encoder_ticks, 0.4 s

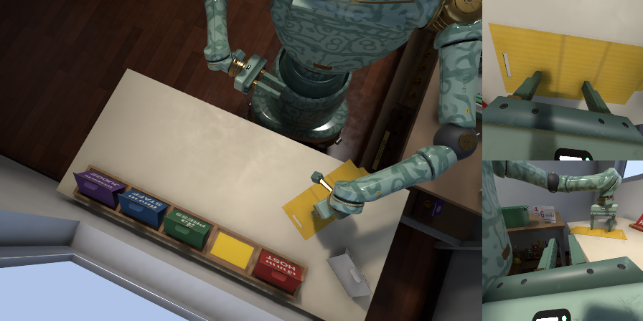R joints -25 28 4 137 128 -64 105, 298 -116 110, 30 95 -1, 94 -29 16, 24. L joints 85 21 -83 76 106 -104 -50, 579 108 14, 0 0 -100, -69 73 0, 80. Torso joints 226. Base. Camera 749 -118 1062, -22 -5 -97, -25 97 0
1767,2372,2090,3602,3499,1316,3247,24,3011,2283,1104,2907,3249,864,1485,80,226,0,0,2048

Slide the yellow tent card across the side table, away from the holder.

1768,2348,2057,3610,3446,1334,3241,24,3014,2270,1082,2938,3256,860,1594,80,225,0,0,2048
